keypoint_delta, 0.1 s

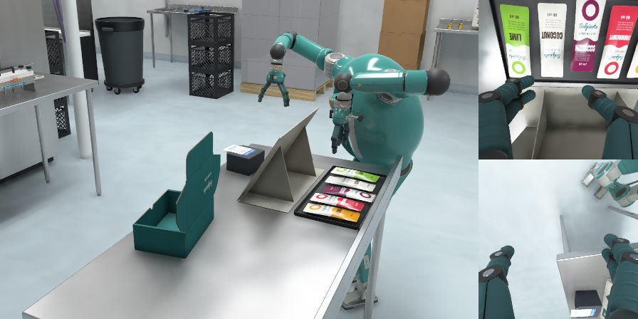R 171 633 2332, -6 99 -11, 84 -1 -54, 126, tips 0 -73 146, 12 72 146, -12 72 147. L 372 633 1724, 0 100 1, -47 0 -88, 67, tips 0 43 146, 12 -41 147, -12 -41 147. Base. Camera 797, 0 37 93, 100 -1 0

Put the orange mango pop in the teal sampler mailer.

Rt500500500i500500500m500500500 L499506479499500496501500505t500499499i500500500m500500500 B500500500
